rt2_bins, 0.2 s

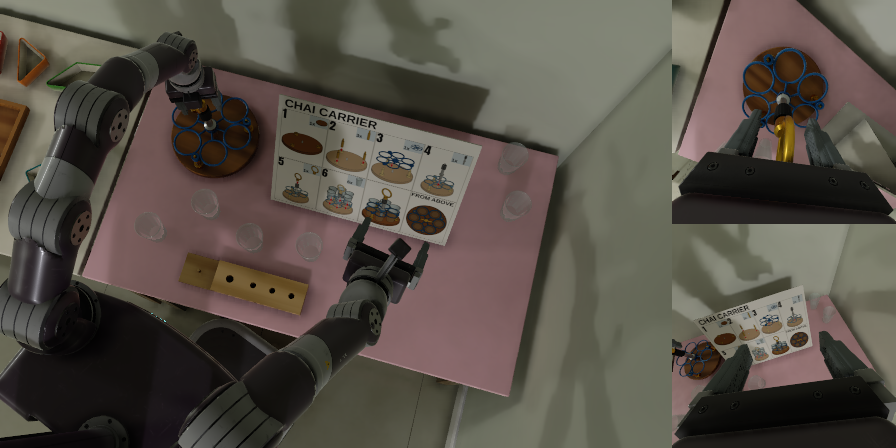R 486 -200 427, 75 14 -65, 18 -98 0, 94. L 551 320 184, 0 -1 -100, 67 -74 1, 61. Base. Camera 229 -270 1510, 20 15 -97, 58 -82 0

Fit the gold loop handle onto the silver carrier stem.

0 128 128 128 128 128 128 0 129 127 133 129 128 128 88 128 128 128
